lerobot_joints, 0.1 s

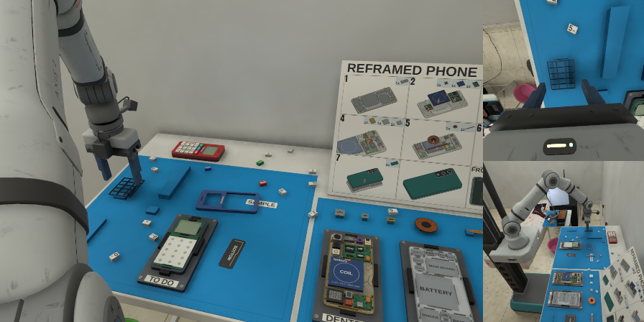R joints -33 51 89 0 40 32, 569 326 48, 0 0 -100, 1 -100 0, 71. Torso joints 537. Camera 0 -168 518, 80 27 -54, 29 -96 -6
{"j1.pos": -32.6, "j2.pos": 50.8, "j3.pos": 88.5, "j4.pos": 0.1, "j5.pos": 40.5, "j6.pos": 31.8, "grip.pos": 65, "t1.pos": 536.5}

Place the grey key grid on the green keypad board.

{"j1.pos": -32.6, "j2.pos": 51.6, "j3.pos": 88.4, "j4.pos": 0.2, "j5.pos": 39.6, "j6.pos": 31.7, "grip.pos": 65, "t1.pos": 536.6}
